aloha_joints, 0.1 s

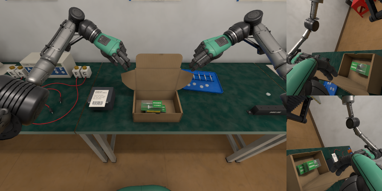R joints 69 40 -38 54 109 -106 -109, 551 -263 248, 19 37 -91, -50 84 23, 53, tips 15 13 124, 24 81 126, 6 81 125, -10 40 66, -22 39 59. L joints 73 14 -34 47 91 -103 -107, 581 70 244, 18 -37 -91, 64 75 -18, 53, tips 15 -13 124, 24 -81 125, 7 -80 125, -10 -40 67, -21 -39 60. Torso joints 298. Base. Head -3 43. Camera 114 -4 552, 67 -4 -74, -5 -100 0
[1.267, 0.236, -0.586, 0.821, 1.594, -1.799, -1.867, 0.55, 0.015, -0.013, 0.124, 0.024, -0.081, 0.125, 0.007, -0.080, 0.125, -0.010, -0.040, 0.067, -0.021, -0.039, 0.060, 1.212, 0.696, -0.671, 0.936, 1.910, -1.855, -1.903, 0.55, 0.015, 0.013, 0.124, 0.024, 0.081, 0.126, 0.006, 0.081, 0.125, -0.010, 0.040, 0.066, -0.022, 0.039, 0.059, 0.298, 0.000, 0.000, 0.000, -0.050, 0.758]

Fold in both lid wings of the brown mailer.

[1.265, 0.236, -0.585, 0.825, 1.595, -1.799, -1.864, 0.55, 0.015, -0.013, 0.124, 0.024, -0.081, 0.125, 0.007, -0.080, 0.125, -0.010, -0.041, 0.066, -0.021, -0.039, 0.059, 1.272, 0.648, -0.702, 0.832, 1.852, -1.892, -2.025, 0.55, 0.014, 0.013, 0.124, 0.024, 0.080, 0.126, 0.006, 0.082, 0.125, -0.010, 0.040, 0.066, -0.021, 0.039, 0.059, 0.298, 0.000, 0.000, 0.000, -0.053, 0.758]
